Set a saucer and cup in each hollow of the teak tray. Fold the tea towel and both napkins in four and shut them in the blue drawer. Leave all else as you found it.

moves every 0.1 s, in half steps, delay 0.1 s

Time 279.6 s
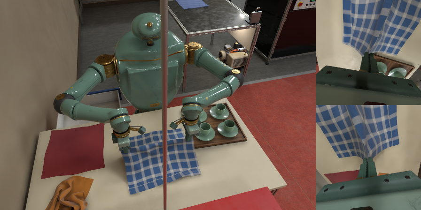C544 R457714395500600499524499403003e392668425 L527714410500600499476501597003e583663458

R500456500494500500500 L500454500494500498500
R502454498492500498500 L500454500492500498500
R500454498492500498500 L500454500492500498500
R500454500492500498500 L500454500492500500500
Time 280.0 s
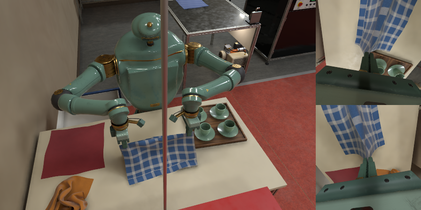C544 R458704394501600494524494403003e391662426 L527704410502600494476506597003e583656459

R500454500492500498500 L500454500492500500500
R502454500492500500500 L500454500492500498500
R500454498492500500500 L500454500494500498500
R500456500492500498500 L500454500494500498500
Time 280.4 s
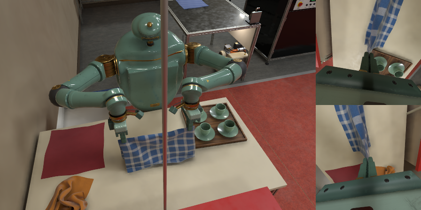C544 R458694394503599488523488404003e390657426 L527694410503599488476512596003e583650460

R500456500492500498500 L500456500492500498500
R500458500494500498500 L500458502492500500500
R500462500494500498500 L500462500494500500500
R500470500494500500500 L500470500496500500500
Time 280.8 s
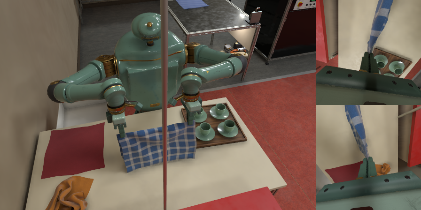C544 R458685393504598483523482404003e390652427 L527685409504598483476517596003e583644462

R500478500496500500500 L500478500496500498500
R502488500
L500496502498500500500
hold
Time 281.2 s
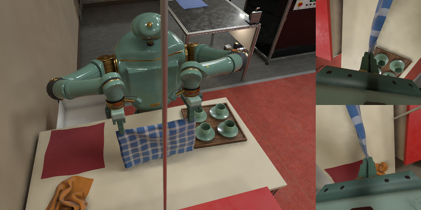C544 R458680393505598480523480405003e390649428 L527680409505598481476520595003e582641462

hold
hold
hold
hold
